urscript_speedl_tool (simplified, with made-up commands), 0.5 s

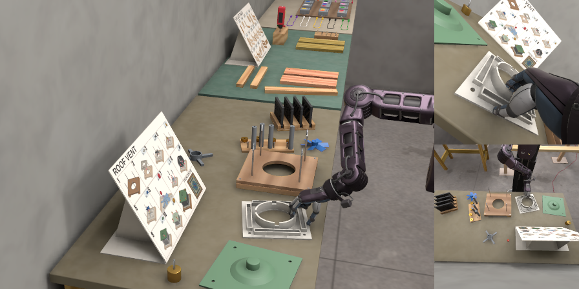R 273 927 1454, -24 97 4, -96 -24 17, 37, tips 14 16 106, 17 67 107, 3 64 107, -8 33 56, -18 33 50. Base. Camera 951, 1 43 90, 100 -2 0

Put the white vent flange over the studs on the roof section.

speedl(in_tool([-0.002, 0.016, -0.058, 0.00, 0.00, 0.00]), a=5)
rq_move(203)
set_thumb([-0.010, -0.044, 0.009])
set_index([0.000, -0.002, 0.001])
set_middle([0.000, 0.000, 0.000])
set_ring([0.000, 0.000, 0.000])
set_little([0.000, 0.000, 0.000])
set_base([0.000, 0.000, 0.000])
